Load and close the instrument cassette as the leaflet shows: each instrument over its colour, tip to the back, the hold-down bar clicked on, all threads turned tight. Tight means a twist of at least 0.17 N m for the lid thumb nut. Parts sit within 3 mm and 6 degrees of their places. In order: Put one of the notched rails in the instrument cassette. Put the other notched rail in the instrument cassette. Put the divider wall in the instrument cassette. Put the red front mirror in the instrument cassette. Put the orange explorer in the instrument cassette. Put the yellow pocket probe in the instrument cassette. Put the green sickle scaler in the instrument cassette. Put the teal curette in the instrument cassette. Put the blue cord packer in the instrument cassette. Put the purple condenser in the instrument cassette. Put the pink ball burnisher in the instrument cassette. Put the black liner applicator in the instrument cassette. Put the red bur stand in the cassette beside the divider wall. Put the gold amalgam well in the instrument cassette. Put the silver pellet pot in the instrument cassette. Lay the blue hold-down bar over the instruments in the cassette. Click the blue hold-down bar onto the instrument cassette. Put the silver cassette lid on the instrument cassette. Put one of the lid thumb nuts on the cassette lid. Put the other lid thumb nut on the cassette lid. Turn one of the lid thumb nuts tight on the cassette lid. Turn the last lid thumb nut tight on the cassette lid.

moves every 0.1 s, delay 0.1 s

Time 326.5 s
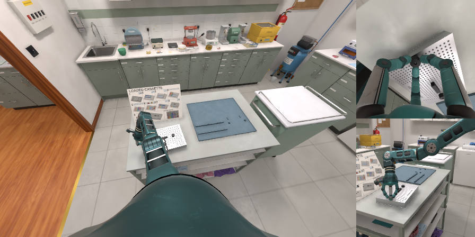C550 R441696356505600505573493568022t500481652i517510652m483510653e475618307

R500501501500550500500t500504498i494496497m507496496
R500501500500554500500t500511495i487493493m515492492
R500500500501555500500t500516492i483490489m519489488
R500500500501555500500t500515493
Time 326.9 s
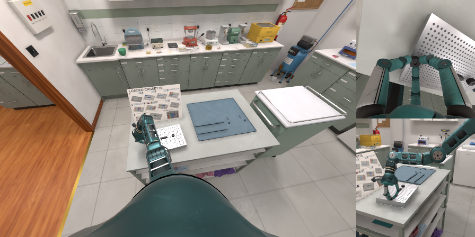C550 R441696356508600500599492509019t500481652i515509652m484509652e479628297

R499500500501554500500i485491491
R500499501501554500500m517489490
R499499501501543501500m517489490
R499499501501521501500
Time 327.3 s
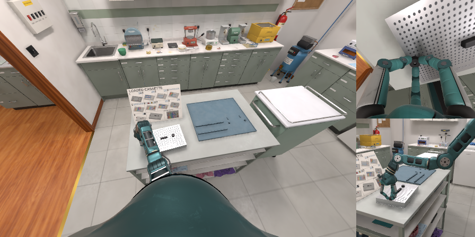C550 R442696356505600494568492427018t500482652i514508651m485509652e480636287

hold
hold
R499498501500498499500t500511495i489493494m513491493
R499498501500497499500t500504498i496498498m505497498
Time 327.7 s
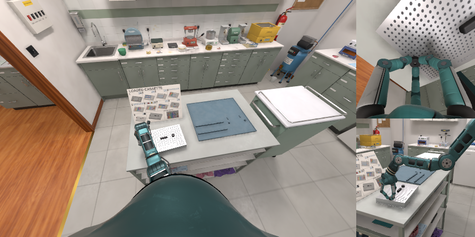C550 R442696356504600495560493420018t500482652i514508651m485509652e480636286

R499498501500492500500t500499500i501500500m499500500
R499498501500484500500
R499499501499468500500t500498500i501501500m499501500
R500500500499454500500t500497500i501501499m499501499
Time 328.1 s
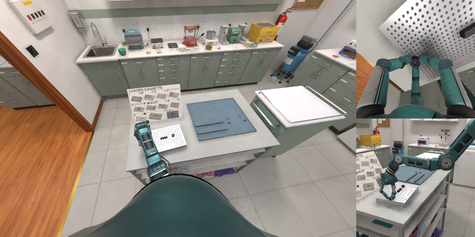C550 R442695356505600496570493429022t500481652i516509652m483510653e480636287

R500500500499449500500t500497500i502501499m498501499
R500500499499447500500m498501499
R500500499499447501500
R500500499499448501500m499501500
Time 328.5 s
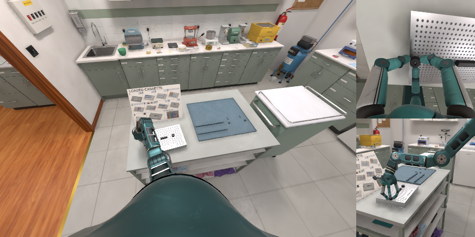C550 R442695356508600500599492494026t500477652i518510651m481511652e480631294

R500500500499448500500i502501501m499501501
R500500500500451500500t500499500
R500499499499469501500i502501501
hold
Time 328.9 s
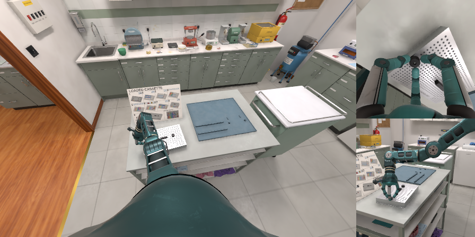C550 R441696356505600505572493569029t500477652i519511652m480512652e475617307

R500499499500499500500
hold
hold
R500500501500501500500t500502500i498499500m503499500
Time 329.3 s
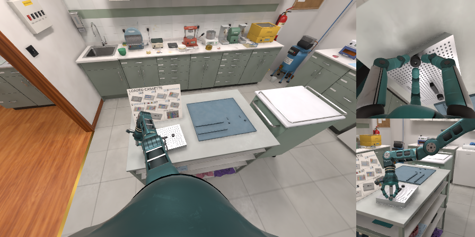C550 R441695356505600505569493572030t500476652i520512652m480512653e475617307

R500501501500502500500t500504500i496498500m504497500
R500501501500504500500
R500500500500509500500t500504500i496498500m505497500
R501500500500523499500t500504500i496498500m505497500
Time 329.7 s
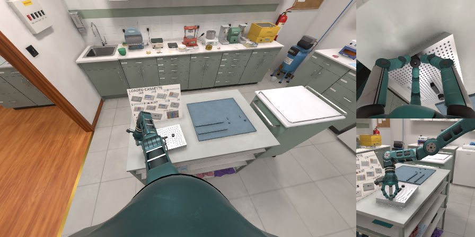C550 R441696356505600505573493568023t500480652i517510652m483510653e476618306

R501500500500538500500t500504500i496498500m500500499
R500500500500544500500t500506497i493496496m508495495
R500501501500545500500t500513493i484491490m518490489
R500501501501546500500t500520489i476486483m525485484
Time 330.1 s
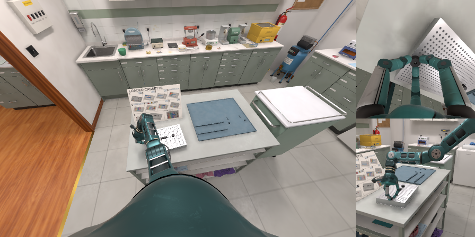C550 R442695356507600501596493528021t500481653i516509653m484509652e479626300

R500500501501546500500t500514493i482490489m518490490
R500499502501545500500
R501499502501544500500t500515492i479488487m520489488
R501499501501537500500t500517491i477487485m522487486
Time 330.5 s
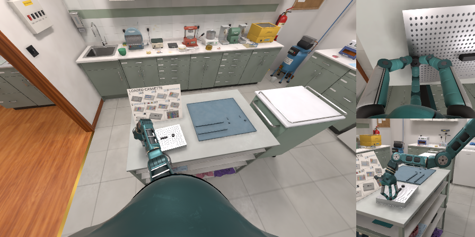C550 R442696356506600496588493454018t500482652i515509652m485508652e481634289

R500499501500529500500t500519490i476486484m523486485
R499500500500521500500i478487485m525485484
R499499499500514500500t500517491
R499499499500508500500
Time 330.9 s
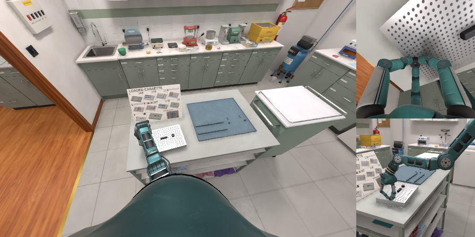C550 R442696356504600495564493424017t500484651i513508651m484509653e480636286

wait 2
Rt500512494i483491490m520488488
Rt500504498i494497497m507496497
Rt500499500i501500500m499500500
Rt500499500
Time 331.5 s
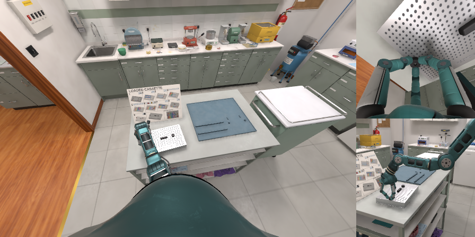C551 R442696356504600494561493421018t500483651i514508652m483510653e480636286

Rt500498500i501501500m499501500
Rt500498500i501501500m499501500
Rt500497500i502501499m498501499
Rt500499500
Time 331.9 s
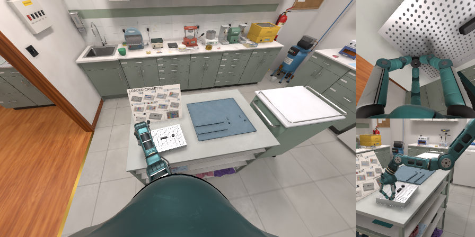C550 R441695356504600494561493421024t500481651i517510652m481511653e480636286

hold
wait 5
R501500499t500499500i501501500m499501500
Rt500498501i502501501m499500500
Rt500497501
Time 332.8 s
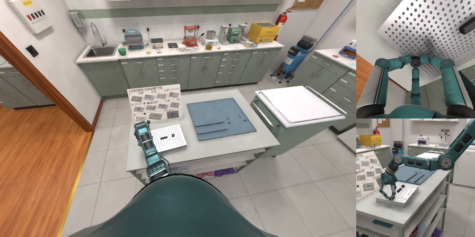C550 R442696356504600494560493421026t500480651i518510651m480512652e480636286

hold
Ri501501500
R500499500t500499500
R500494500
R501489501500499499500
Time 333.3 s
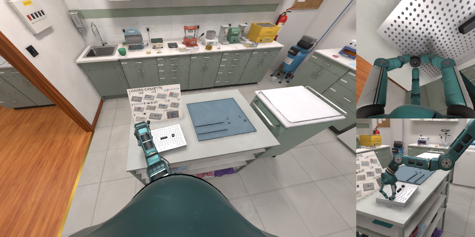C550 R442695356504600494560493421030t500477652i520512652m479512652e480636286

R507489505503494496500
R514492511506488492500
R523494519509480486500
R528494526512473481500
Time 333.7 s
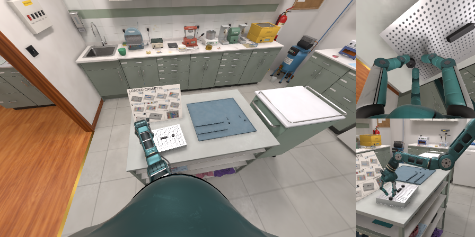C550 R446691359513599502570492429031t500477652i520512652m479512652e480636287

R529492529513470479500
R527490531513470479500
R523487532513470479500
R519485531512469479500
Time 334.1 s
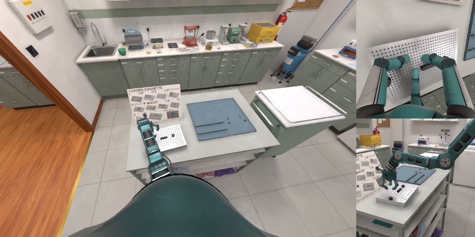C550 R459687373536588531590477462031t500477652i520512652m479512652e481635288

R516484531512469479500
R512483531512469478500
R507483529511469478500
R503482527510469478500
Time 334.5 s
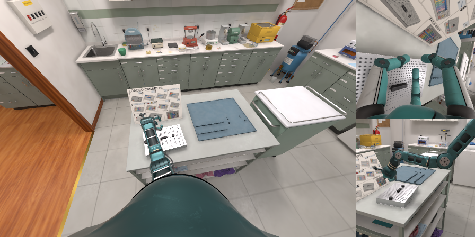C550 R466679387539567563587451499031t500477652i520512652m479512652e483635289

R500483524510469478500
R497484521510469478500
R494486518509469478500
R491487515508469478500
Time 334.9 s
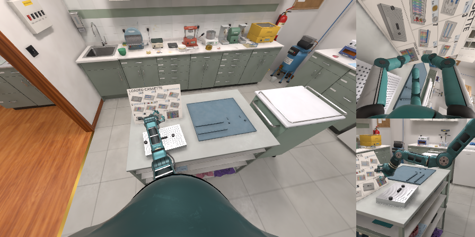C550 R464671399519543588555421527031t500477652i520512652m479512652e485634291

R489489512508468478500
R488491509507468478500
R487494505507469478500
R486496502507469478500
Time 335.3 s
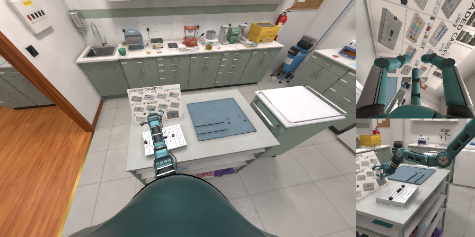C550 R459666403491533594516407534031t500477652i520512652m479512652e486634292

R487499498506468478500
R488501495506468478500
R490505492505468478500
R492507489505468478500
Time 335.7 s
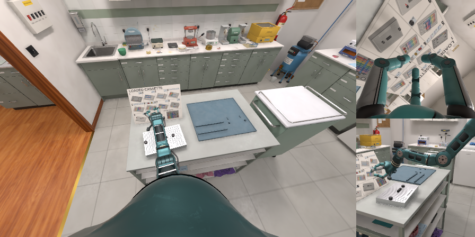C550 R453667402458533585471407522031t500477652i520512652m479512652e488634293

R495509486504468478500
R498512484504468477500
R502513482504468477500
R506515481503468478500
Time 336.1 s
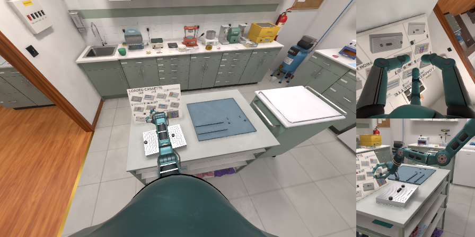C550 R450672395436547560437423493031t500477652i520512652m479512652e490633294

R509516480502468478500
R513516479502468478500
R519516479501468478500
R523515480501467478500
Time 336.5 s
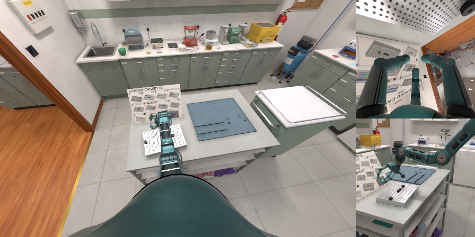C550 R455679385433568529427447457031t500477652i520512652m479512652e492632295

R527514481500467478500
R531514481500467478500
R534512483500467478500
R537510485499467478500
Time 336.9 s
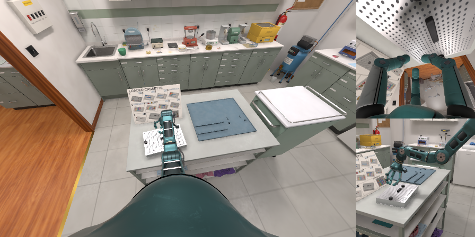C550 R468686376452588500443469424031t500477652i520512652m479512652e494632297

R540508489499468478500
R541506491499469479500
R535503494498473482500
R527501496498480487500
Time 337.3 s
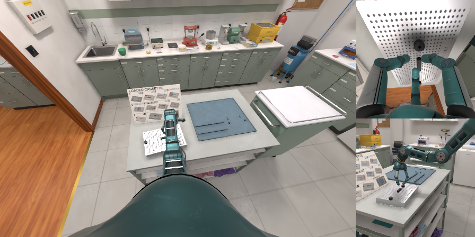C550 R488689370490598482481480404031t500477652i520512652m479512652e496631298

R514500498499489493500
R504500499
R500500500
hold
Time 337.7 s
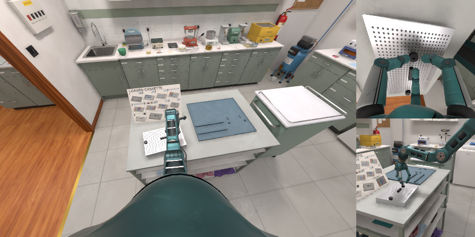C550 R492689370498598481489480403031t500477652i520512652m479512652e496631298

R500501500
R500506500
R499511500
R499512500
R500511500501499500500
